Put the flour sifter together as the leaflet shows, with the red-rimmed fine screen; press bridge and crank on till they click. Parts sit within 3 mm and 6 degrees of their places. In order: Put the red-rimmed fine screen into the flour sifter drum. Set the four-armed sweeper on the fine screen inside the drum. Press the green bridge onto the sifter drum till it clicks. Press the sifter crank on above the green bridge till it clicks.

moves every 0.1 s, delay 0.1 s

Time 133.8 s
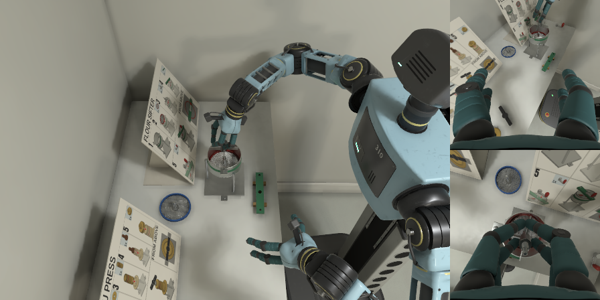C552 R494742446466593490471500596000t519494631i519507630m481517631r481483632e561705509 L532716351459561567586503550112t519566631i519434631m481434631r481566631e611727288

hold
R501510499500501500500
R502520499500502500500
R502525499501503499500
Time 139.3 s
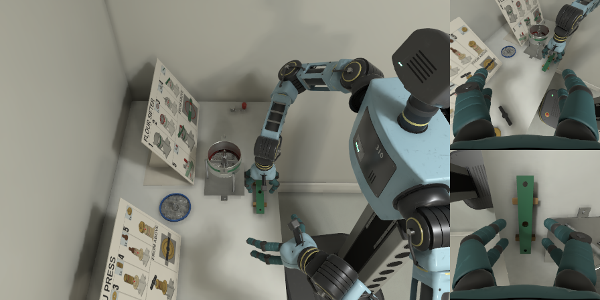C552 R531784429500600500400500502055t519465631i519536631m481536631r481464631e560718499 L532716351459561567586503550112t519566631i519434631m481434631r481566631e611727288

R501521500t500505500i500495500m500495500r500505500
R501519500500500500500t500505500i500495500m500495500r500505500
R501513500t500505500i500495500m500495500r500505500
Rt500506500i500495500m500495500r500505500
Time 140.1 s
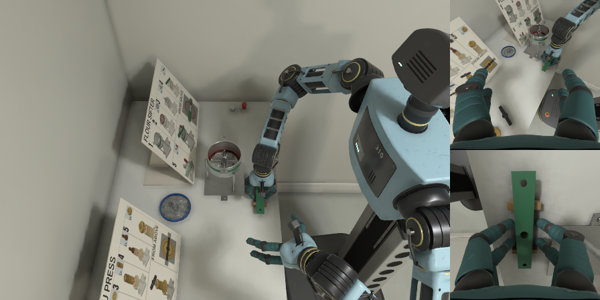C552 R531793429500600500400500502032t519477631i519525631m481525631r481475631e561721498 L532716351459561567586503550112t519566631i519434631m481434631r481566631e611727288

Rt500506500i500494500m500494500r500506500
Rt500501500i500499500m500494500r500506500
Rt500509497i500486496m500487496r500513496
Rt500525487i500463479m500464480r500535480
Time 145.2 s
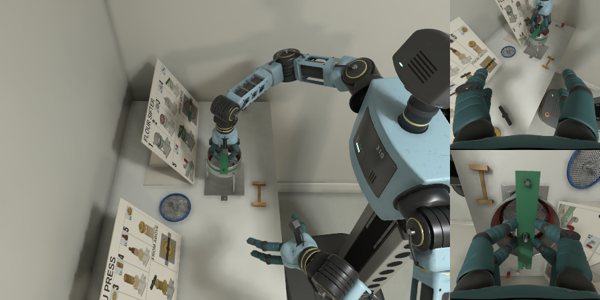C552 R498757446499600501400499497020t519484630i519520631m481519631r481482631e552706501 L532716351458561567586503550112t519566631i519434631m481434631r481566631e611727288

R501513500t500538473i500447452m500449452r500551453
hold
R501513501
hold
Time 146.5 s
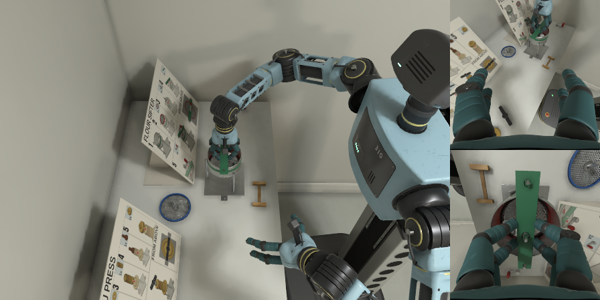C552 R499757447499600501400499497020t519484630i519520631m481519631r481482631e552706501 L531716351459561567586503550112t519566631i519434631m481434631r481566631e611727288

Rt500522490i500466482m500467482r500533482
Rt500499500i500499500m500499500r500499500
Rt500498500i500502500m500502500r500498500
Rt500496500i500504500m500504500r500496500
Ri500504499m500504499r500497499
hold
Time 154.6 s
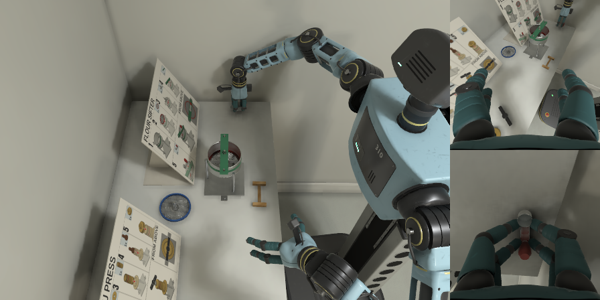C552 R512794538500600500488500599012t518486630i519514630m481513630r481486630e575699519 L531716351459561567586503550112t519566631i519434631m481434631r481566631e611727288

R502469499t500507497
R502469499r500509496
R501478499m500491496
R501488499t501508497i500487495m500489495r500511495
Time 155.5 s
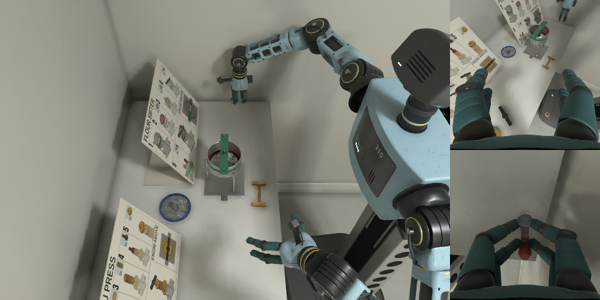C552 R513782537500600500488500599012t518486630i519514630m481513630r481486630e579692521 L531716351459561567586503550112t519566631i519434631m481434631r481566631e611727288

R499483485502494504500t500510496r500514494
R497473473504487508500i500484493m500486494
R495467459507480512500
R494465447509474514500t501509497i500485494m500487495r500513495
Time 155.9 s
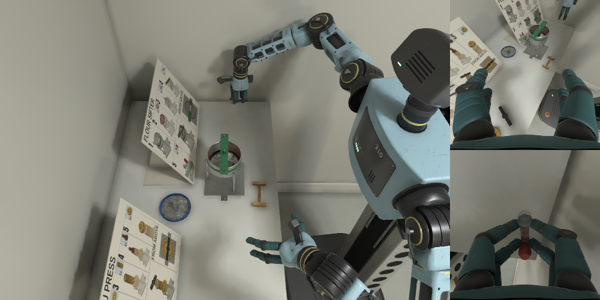C552 R511777532494600503480496598012t518486630i519514630m481513630r481486630e581688523 L531716351459561567586503550112t519566631i519434631m481434631r481566631e611727288

R493465440510471514500
R492466437510470511500
R491466436511471509500r499512495
R490466437510471506500t500509497i499486495m499488495
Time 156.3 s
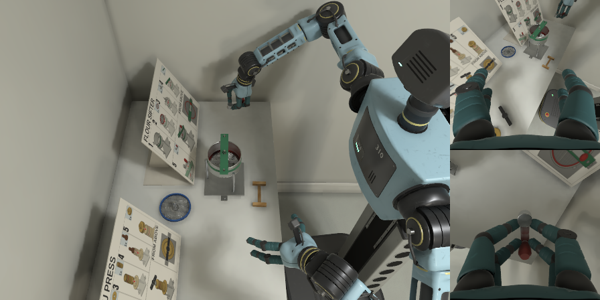C552 R509767516479597509455482588013t519485630i519514630m481513630r481486630e587678524 L532716351459561567586503550112t519566631i519434631m481434631r481566631e611727288

R490466437510471503500t500508497i499487495m499489495r499511495
R490466438509471499500
R490466438507471496500i499488495m499490496r499510496
R490467439505471492500
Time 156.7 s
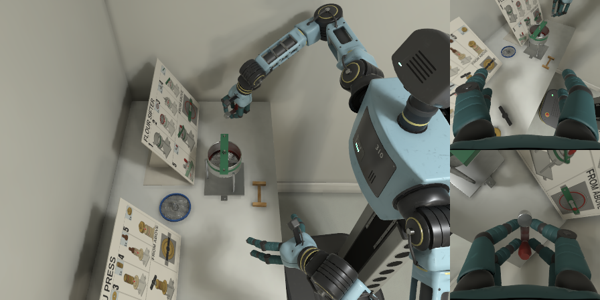C552 R505755493471595512428470562013t518485630i519515630m481513630r481486630e585680524 L532716351459561567586503550112t519566631i519434631m481434631r481566631e611727288

R489467439504471489500e457536484
R489467439502471486500
R488468437500471484500
R489476439498471483500
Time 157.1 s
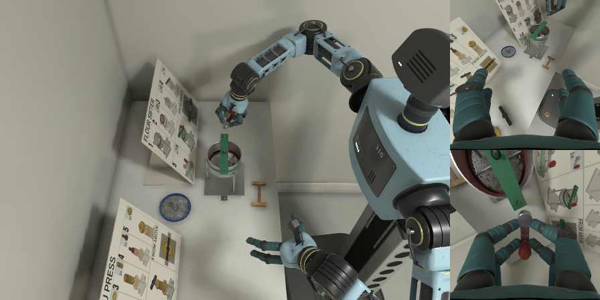C552 R502745475478597509410476537013t518485630i519515630m481513630r481486630e573691519 L532716351459561567586503550112t519566631i519434631m481434631r481566631e611727288

R489487442497473483500
R492500455496478486500
R496511472497484490500
R499514488497491495500
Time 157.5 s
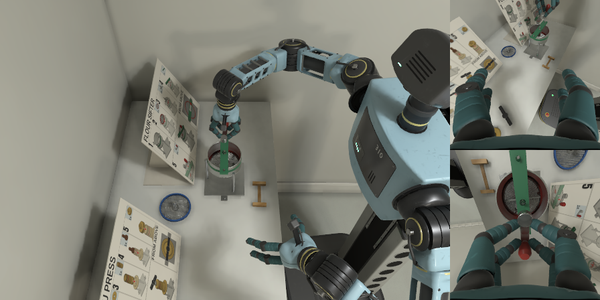C552 R499740456496600502400495508013t518485630i519515630m481513630r481486630e556700507 L531716351459561567586503550112t519566631i519434631m481434631r481566631e611727288

hold
R502504500499499499500
R501501500
R501500499500500500500
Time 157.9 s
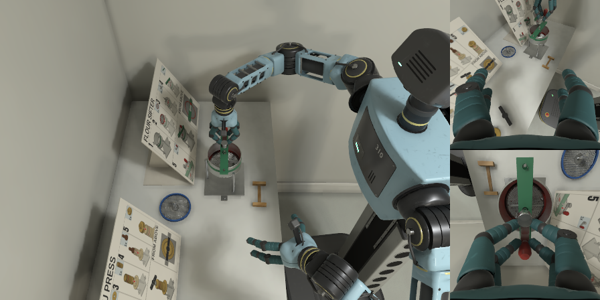C552 R499744453500600500400500500013t518485630i519515630m481513630r481486630e554702505 L532716351459561567586503550112t519566631i519434631m481434631r481566631e611727288

hold
hold
hold
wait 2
R501500501
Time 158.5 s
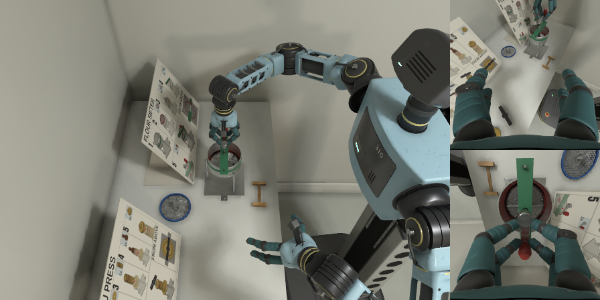C552 R498744453500600500400500500013t518485630i519515630m481513630r481486630e554702504 L532716351459561567586503550112t519566631i519434631m481434631r481566631e611727288

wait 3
R501507501500499500500
R500514502
R500518502
R501516501
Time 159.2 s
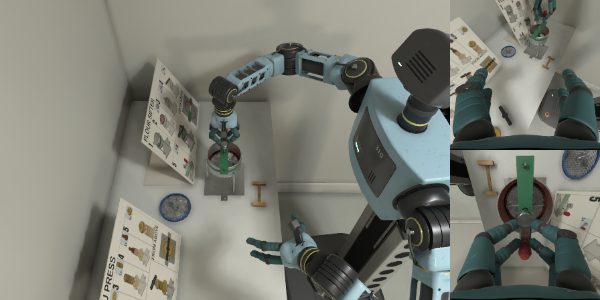C552 R498746453501600500400501500013t518485630i519515630m481513630r481486630e554702505 L532716351459561567586503550112t519566631i519434631m481434631r481566631e611727288

R501515500
R502513500
R501509500
hold
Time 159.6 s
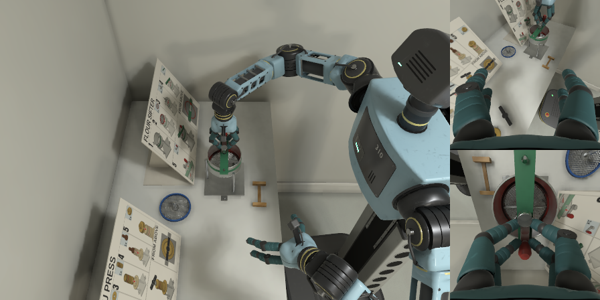C552 R498751454501600500400501499013t518485630i519515630m481513630r481486630e555704505 L532716351459561567586503550112t519566631i519434631m481434631r481566631e611727288

hold
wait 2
R501501500t501517492i499473485m499475486r499524487
R501502500t501529482i499458467m499460468r499540470
R501504500t500536474i500452453m500453454r500547456
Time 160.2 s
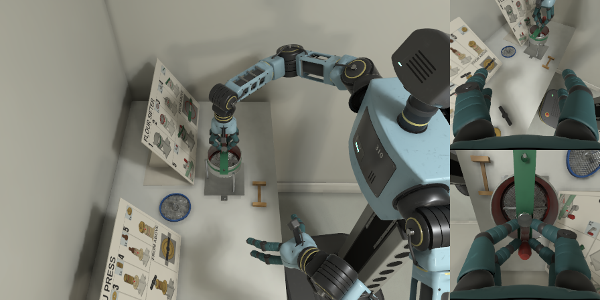C552 R498753454500600500400500499012t518486630i519514630m481513630r481486630e555704505 L532716351459561567586503550112t519566631i519434631m481434631r481566631e611727288

R501506500r500547455
R501508500t501534476i500453455
R502510500m500454454
R502511500t503532477
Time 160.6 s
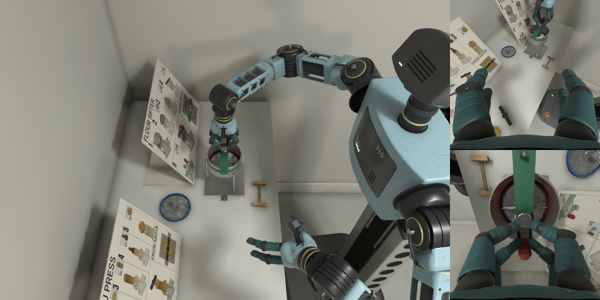C552 R498753454500600500400500499006t517489628i519511629m481512629r481487629e555704505 L532716351459561567586503550112t519566631i519434631m481434631r481566631e611727288

R501513500t502533476
hold
hold
hold
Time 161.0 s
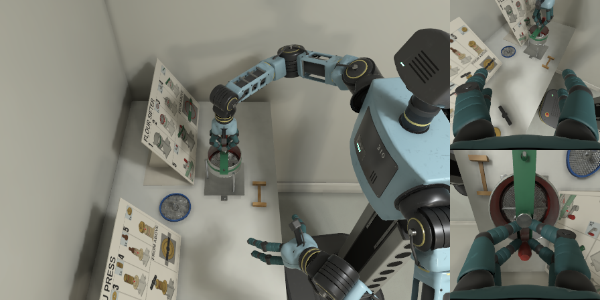C552 R498754454499600500400499499006t517489628i519511629m481512629r481487629e555704504 L532716351458561568586503550112t519566631i519434631m481434631r481566631e611727288

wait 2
R501508500
R501504500
R501501500
R501498500
R502495500
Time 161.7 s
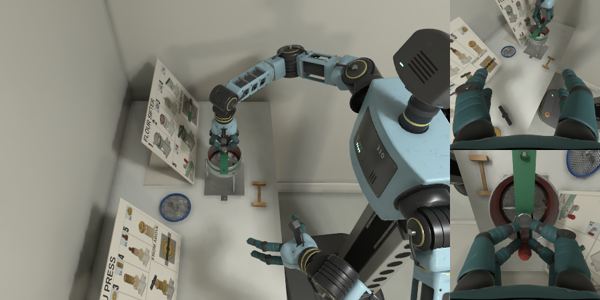C552 R498754454500600500400500499006t516489628i519511629m481512629r481487629e555704504 L532716351458561567586503550112t519566631i519434631m481434631r481566631e611727288

R502493500
R502491500
R502491500
hold
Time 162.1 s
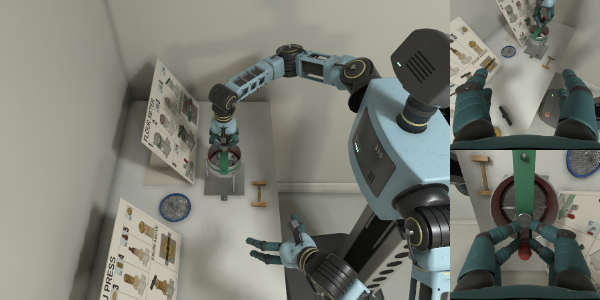C552 R498752454500600500400500499006t516489628i519511629m481512629r481487629e555704505 L531716351459561567586503550112t519566631i519434631m481434631r481566631e611727288

hold
hold
hold
R502500500
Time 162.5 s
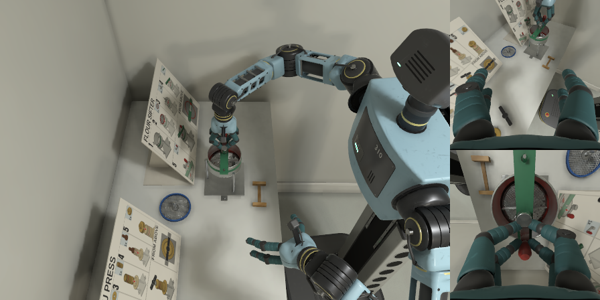C552 R498752454501600500400501499006t516489628i519511629m481512629r481487629e555704505 L531716351459561567586503550112t519566631i519434631m481434631r481566631e611727288

R501503500
R501505500
R501506500
hold
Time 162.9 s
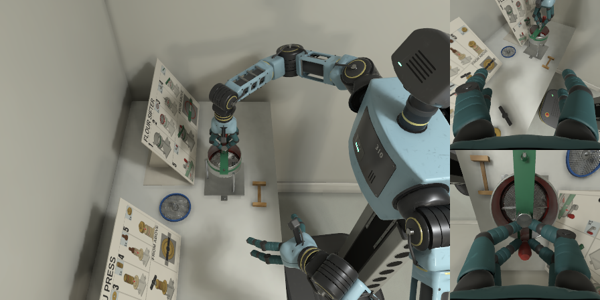C552 R498753454500600500400500499006t516489628i519511629m481512629r481487629e555704505 L532716351459561567586503550112t519566631i519434631m481434631r481566631e611727288

hold
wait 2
R502500499t501518490i500471482m500471482r500529482
Rt500499500i500499500m500501500r500501500
Rt500498500i500502500m500502500r500498500
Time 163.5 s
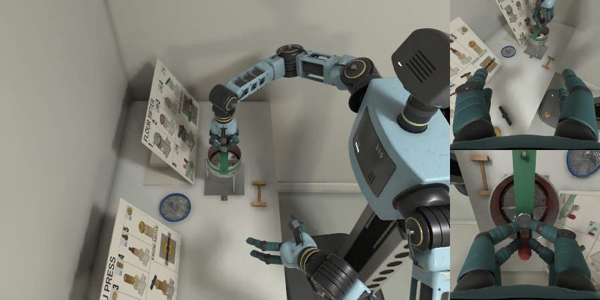C552 R498753454500600500400500499007t516488628i519512629m481512629r481487629e555704505 L532716351459561567586503550112t519566631i519434631m481434631r481566631e611727288

Rt500497500i500503500m500504500r500496500
hold
hold
hold
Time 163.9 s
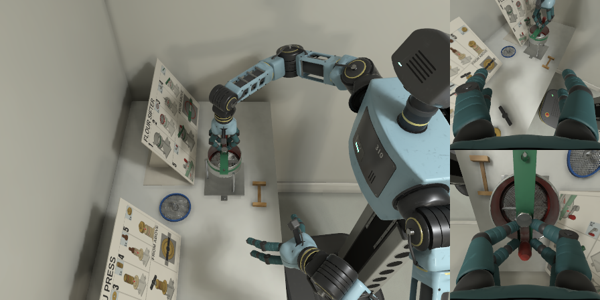C552 R498754454501600500400501499014t516485628i519516629m481517629r481483629e555704505 L532716351459561567586503550112t519566631i519434631m481434631r481566631e611727288

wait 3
R501486500t501486502i500514501m500513501r500488501
R501471500t502474503i500526502m500525502r500476502
R502454500500500506500r500477501
R503443500500500511500t502485501i500517501m500516501r500484501
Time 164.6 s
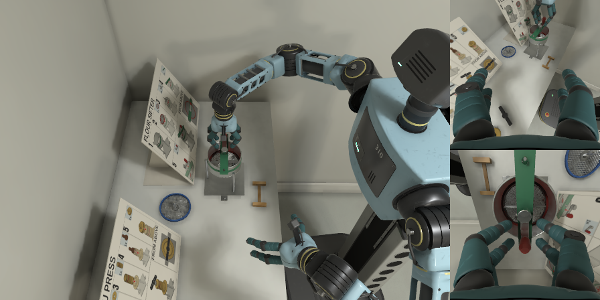C552 R498748453500600500400500499047t517467631i519531631m481531631r481469631e555703505 L531716351459561567586503550112t519566631i519434631m481434631r481566631e611727288

R507437500500500516500t501494500i500508500m500508500r500492500
R511435500500500519500
R518440501500500519500
R523449501500500517500t500499500
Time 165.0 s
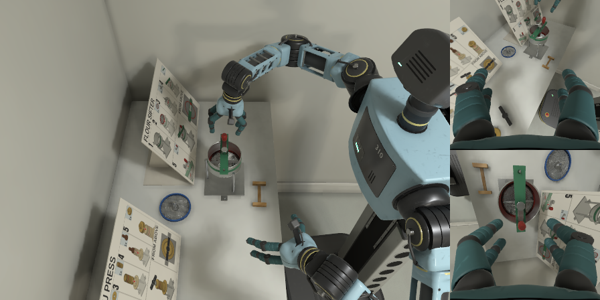C552 R500728453482598500402482499068t518458631i519542632m481542631r481458631e557697509 L532716351459561567586503550112t519566631i519434631m481434631r481566631e611727288

R525464501500500513500
R523479500500500509500
R517491500500500505500
hold
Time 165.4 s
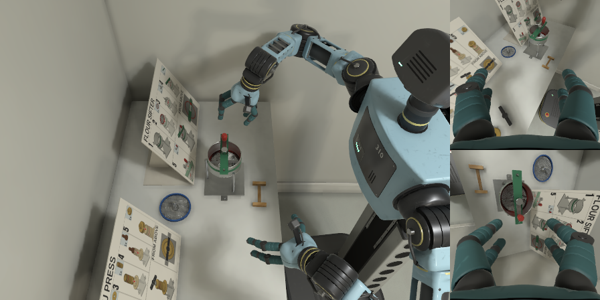C552 R507716454467594499406467499069t518457631i519542631m481543631r481458631e563691514 L532716351459561567586503550112t519566631i519434631m481434631r481566631e611727288

R504499500
hold
hold
hold
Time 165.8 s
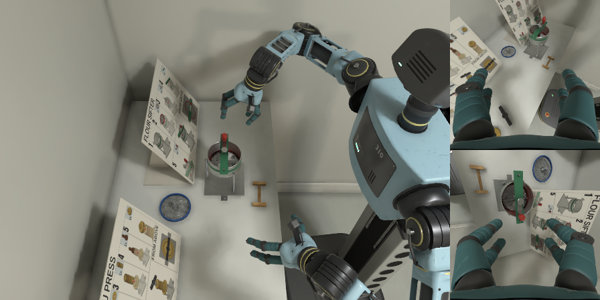C552 R508716454466594500406466499069t518457631i519542631m481543631r481458631e564690515 L531716351459561567586503550112t519566631i519434631m481434631r481566631e611727288

hold
hold
hold
hold
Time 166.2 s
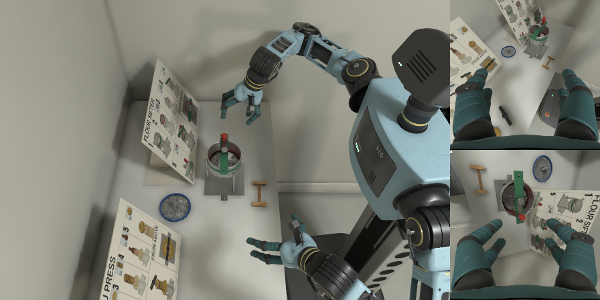C552 R508716454466594500406466499069t518457631i519542631m481543631r481458631e564690515 L532716351459561567586503550112t519566631i519434631m481434631r481566631e611727288

hold
hold
hold
hold
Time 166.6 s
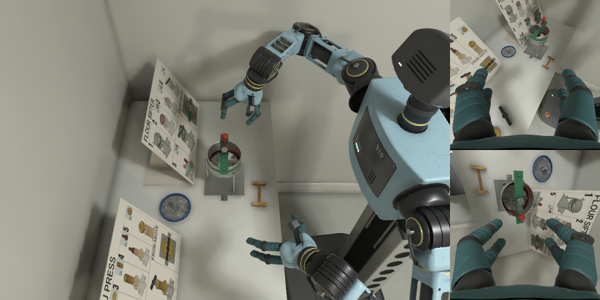C552 R508716454466594500406466499069t518457631i519542631m481543631r481458631e564690515 L532716351459561567586503550112t519566631i519434631m481434631r481566631e611727288

done
